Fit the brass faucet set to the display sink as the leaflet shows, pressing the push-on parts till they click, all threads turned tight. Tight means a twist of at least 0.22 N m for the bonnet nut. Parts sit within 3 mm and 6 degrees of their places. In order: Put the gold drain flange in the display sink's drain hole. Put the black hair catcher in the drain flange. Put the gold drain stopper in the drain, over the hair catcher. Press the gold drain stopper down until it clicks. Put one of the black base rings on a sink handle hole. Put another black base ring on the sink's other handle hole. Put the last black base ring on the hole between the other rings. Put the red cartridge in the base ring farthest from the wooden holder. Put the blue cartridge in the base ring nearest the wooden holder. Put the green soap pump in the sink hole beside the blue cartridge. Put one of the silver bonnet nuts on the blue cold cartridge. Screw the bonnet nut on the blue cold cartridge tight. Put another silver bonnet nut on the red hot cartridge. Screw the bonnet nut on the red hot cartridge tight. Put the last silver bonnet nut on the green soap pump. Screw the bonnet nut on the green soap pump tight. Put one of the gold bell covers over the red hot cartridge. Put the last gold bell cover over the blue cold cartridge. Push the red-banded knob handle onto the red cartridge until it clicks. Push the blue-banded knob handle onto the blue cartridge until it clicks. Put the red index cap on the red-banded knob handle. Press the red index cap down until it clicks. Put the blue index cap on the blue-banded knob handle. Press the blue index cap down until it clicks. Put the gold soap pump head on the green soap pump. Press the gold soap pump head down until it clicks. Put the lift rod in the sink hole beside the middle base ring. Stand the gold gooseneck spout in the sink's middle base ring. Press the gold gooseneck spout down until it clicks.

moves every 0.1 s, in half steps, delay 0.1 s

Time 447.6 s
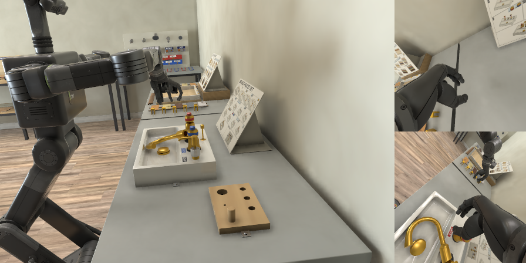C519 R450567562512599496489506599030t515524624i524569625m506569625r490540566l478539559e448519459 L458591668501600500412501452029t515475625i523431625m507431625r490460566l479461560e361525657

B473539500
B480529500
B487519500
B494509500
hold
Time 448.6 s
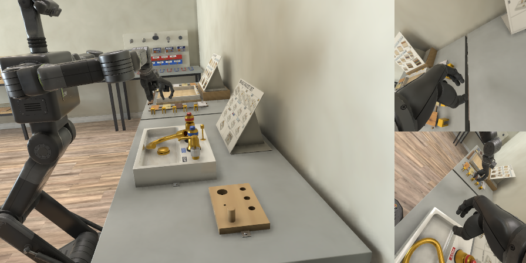C519 R438567576511599496489505599030t515524624i524569625m506569625r490540566l478539559e433519477 L446590683500600500412501452029t515475625i523431625m507431625r490460566l479461560e346525675

hold
hold
hold
hold
R498506488498498496500
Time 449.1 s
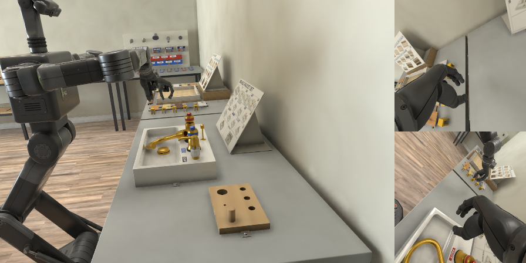C519 R438567576511599496489505599030t515524624i524569625m506569625r490540566l478539559e433519477 L445590683501600500412501452029t515475625i523431625m507431625r490460566l479461560e346525675

R497520474493494492500
R497546461491490487500
R497568454488488482500
R497586456485486481500
R496592463485484481500e501522502
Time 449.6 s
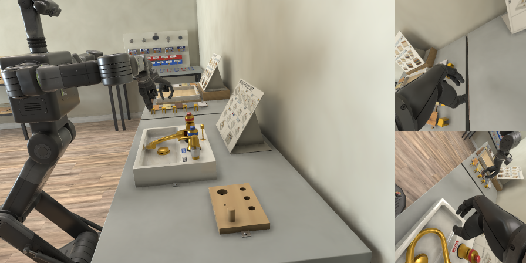C519 R438578568523597490483514597030t515524624i524569625m506569625r490540566l478539559e433522473 L445590683501600500412501452029t515475625i523431625m507431625r490460566l479461560e346525675

R494590476488486482500
R494578485490488482500
R495560491492490486500
R497540495495494491500
R498524496499496494500
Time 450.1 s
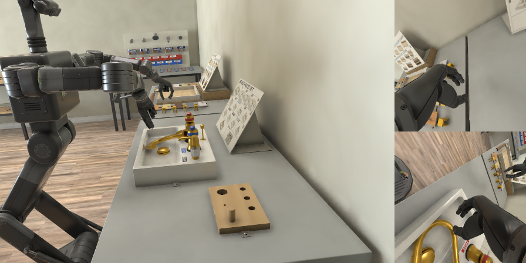C519 R438599564538591484475527593030t515524624i524569625m506569625r490540566l478539559e433528474 L445590683501600500412501452029t515475625i523431625m507431625r490460566l479461560e346525675

R498516496500498496500
R498508496
R499504498499500498500
hold
hold
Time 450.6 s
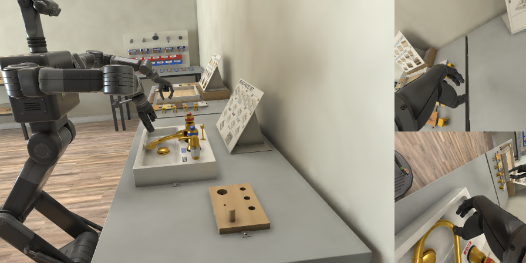C519 R438602564540590483475529592030t515524624i524569625m506569625r490540566l478539559e433531475 L445590683501600500412501452029t515475625i523431625m507431625r490460566l479461560e346525675

hold
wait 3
L503480485501510497500
L512464468503522496500
L521456447502532495500
L530460434503536494500
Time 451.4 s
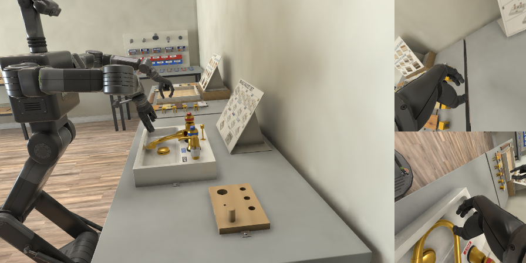C519 R438602564541590483475529592030t515524624i524569625m506569625r490540566l478539559e433531475 L447587681502600501409502459029t515475625i523431625m507431625r490460566l479461560e346525675

L536464424502538492500
L538470420501540493500
L537474421501540493500
L536476419501540493500
L536476419500540491500
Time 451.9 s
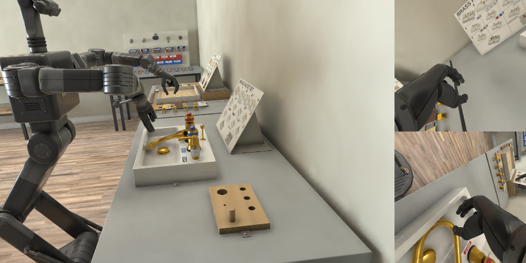C519 R438602563541590483475529592030t515524624i524569625m506569625r490540566l478539559e433531475 L456579662508600501401508492029t515475625i523431625m507431625r490460566l479461560e351522675

L536476419498540492500
L537478421498540492500
L538478420498540492500
L538478423498538492500
L536478419498540492500
